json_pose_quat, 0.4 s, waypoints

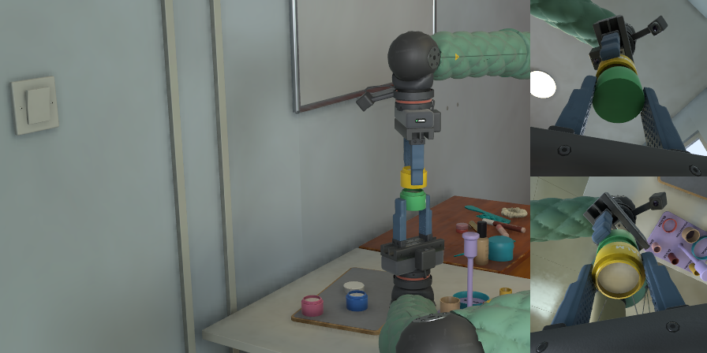R 588 358 357, 0 0 -100, 71 -71 0, 46. L 589 360 305, 0 0 100, 29 96 0, 44. Camera -227 1612 717, 67 -71 -23, -74 -68 -4
{"right": {"position": [0.588, 0.358, 0.357], "rotation": [0.000, 0.924, 0.382, 0.001], "gripper": 0.046}, "left": {"position": [0.589, 0.360, 0.305], "rotation": [0.989, 0.001, 0.000, -0.147], "gripper": 0.044}}

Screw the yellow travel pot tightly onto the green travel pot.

{"right": {"position": [0.590, 0.360, 0.347], "rotation": [0.000, 0.925, 0.381, 0.001], "gripper": 0.040}, "left": {"position": [0.590, 0.360, 0.305], "gripper": 0.039}}
